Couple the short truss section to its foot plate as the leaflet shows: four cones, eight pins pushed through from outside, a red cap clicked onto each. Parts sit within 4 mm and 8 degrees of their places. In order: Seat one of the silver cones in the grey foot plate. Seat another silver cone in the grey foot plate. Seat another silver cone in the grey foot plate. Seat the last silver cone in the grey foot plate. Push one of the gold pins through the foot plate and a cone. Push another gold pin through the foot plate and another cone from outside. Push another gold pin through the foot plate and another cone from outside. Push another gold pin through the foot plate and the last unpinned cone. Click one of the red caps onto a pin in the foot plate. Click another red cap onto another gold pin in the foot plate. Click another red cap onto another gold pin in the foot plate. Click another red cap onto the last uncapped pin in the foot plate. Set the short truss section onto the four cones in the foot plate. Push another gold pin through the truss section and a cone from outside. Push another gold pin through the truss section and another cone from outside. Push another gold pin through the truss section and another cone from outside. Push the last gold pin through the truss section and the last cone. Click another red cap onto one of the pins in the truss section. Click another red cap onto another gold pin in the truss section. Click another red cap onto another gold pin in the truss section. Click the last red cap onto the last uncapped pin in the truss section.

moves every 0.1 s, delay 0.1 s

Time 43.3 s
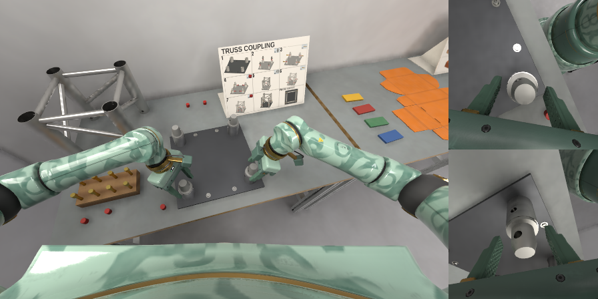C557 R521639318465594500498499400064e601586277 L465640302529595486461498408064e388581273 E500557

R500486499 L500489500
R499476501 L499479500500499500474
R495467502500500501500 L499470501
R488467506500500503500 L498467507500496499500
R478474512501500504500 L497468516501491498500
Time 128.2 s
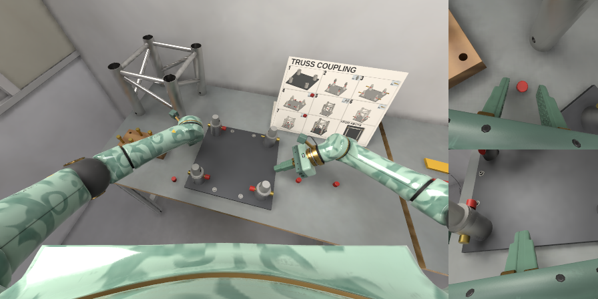C557 R546649324427568500513513598000e614583263 L454656365471582549586500550042e422589289 E500557

L499509502
L500504501
hold
hold
L499499499500500500460
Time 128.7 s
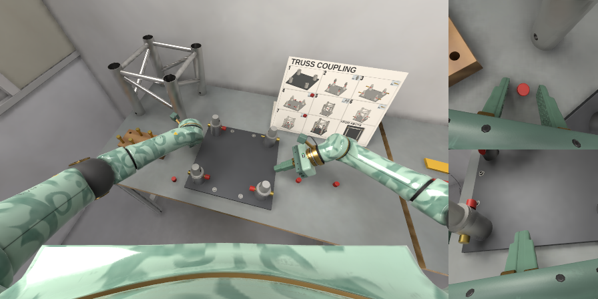C557 R546649324427568500513513598000e614583263 L454658366471582550587500550042e424590289 E500557

L499499499500500500460
L500500500500500500470
L500500500
hold
hold
hold
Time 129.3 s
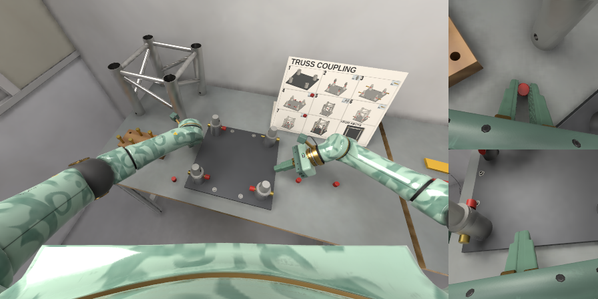C557 R546649324427568500513513598000e614583263 L454658366471582550587500550017e424590289 E500557

hold
hold
L501499499
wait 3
R500495508502499500500 L500491500
R500490516505498499500 L501482499500500499500e492495502
R499484525510497498500 L506474497500499496500e488493502
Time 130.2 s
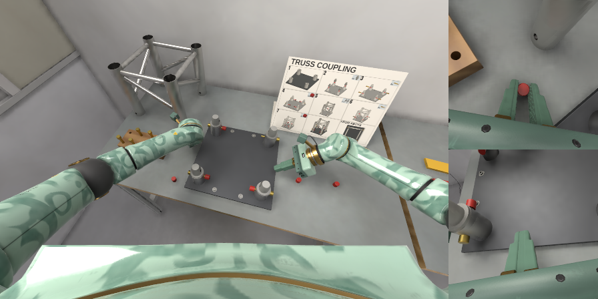C557 R546648326427568501512511599000e613582265 L454655366471582550587500550017e422589289 E500557

R498482529514496498500 L514469494500499490500
R499484525512496499500 L526463491497498480500
R499488517507498499500 L537458489495497472500
R500494508 L542456491496497467500
L542458494498497465500
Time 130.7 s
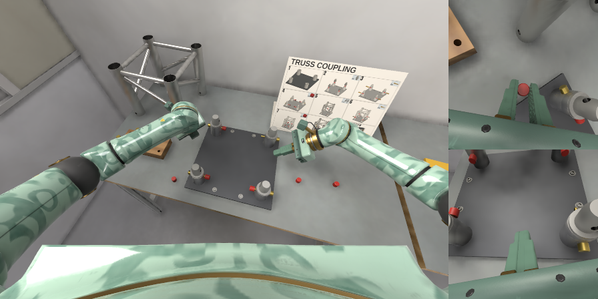C557 R545641338428569509506494600000e612581269 L467637362498589546580474554017e415587288 E500557

L536463496499498469500e490499497
L529468497499499475500
L520476499499500484500
R500499500 L514485499499500491500
L508492499
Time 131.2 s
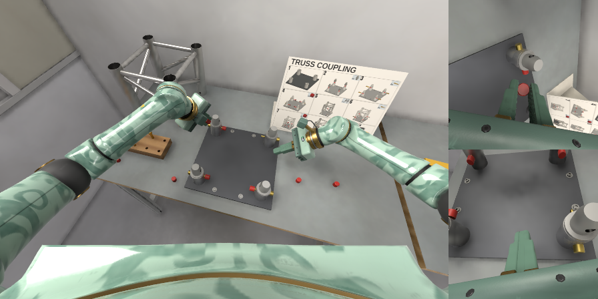C557 R546641338429569509507494600000e612580269 L483621360535583544560444557017e413587287 E500557

hold
hold
hold
B501501498
B505504490
B511508480
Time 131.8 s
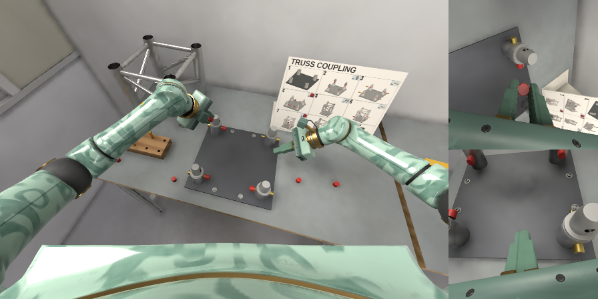C557 R545640338428569509507494600000e612580270 L484620360536582544560444557017e413587288 E500557

B517512471
B521515464
B523517459
B525518457
B525518457
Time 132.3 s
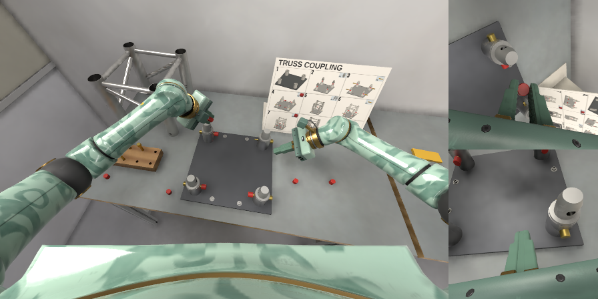C557 R546640338429569509507494600000e612580269 L484620360536582544560444557017e413587288 E500557

B522516461
B518514468
B514510476
B509506485
hold
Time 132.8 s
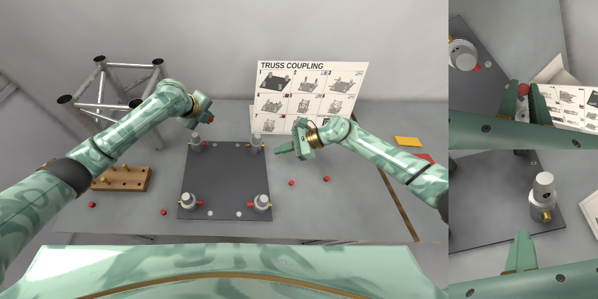C557 R546640338429569509507494600000e612580269 L484620360536582544560444557017e413587288 E500557

hold
hold
R503504506502499499500 L506494498500500499500
R505509514506498497500 L513488497500499496500
R503514521512497498500 L522484495499497489500
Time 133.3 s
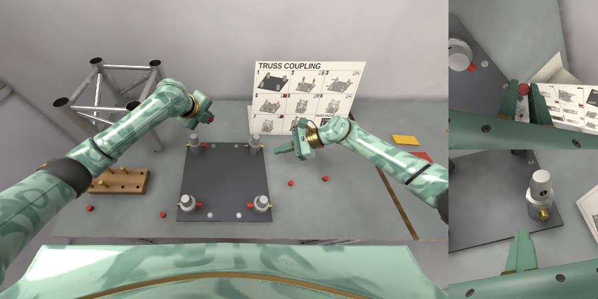C557 R547642341430570511505490599000e611581270 L487618360538581544558442557017e414587288 E500557

R500517523515496499500 L527485493498495481500
R496515520512497500500 L530496492497493474500
R495509514506498500500 L530511491495494470500
R496504507 L529527489491496469500
L528539486489498469500
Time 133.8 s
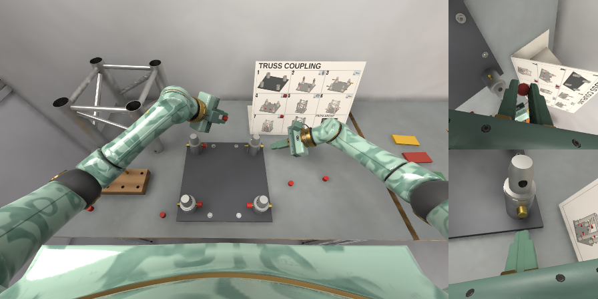C557 R545649349429568518500474597000e604585274 L503620355566562542522430568017e418596279 E500557

R500500500 L522546487491499475500
L517549489493499482500
L512545491496499490500
L508540494498500495500
L504531496499500498500
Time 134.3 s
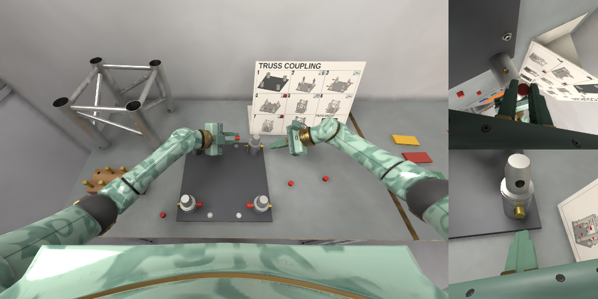C557 R545649349429568518500474597000e604585274 L511643350582544537501435576017e427604271 E500557

L502521498
L501511498
hold
hold
hold
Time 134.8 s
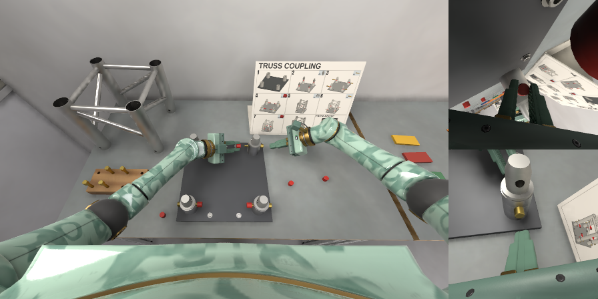C557 R545649349429568518500474597000e604585274 L512649349582544537501435576017e430605270 E500557

R495500500 L503501501499500500500
R491500501 L506502501499500499500
R490500501 L508501501
R491500500501501500500 L507500500
R491500499 L508499500
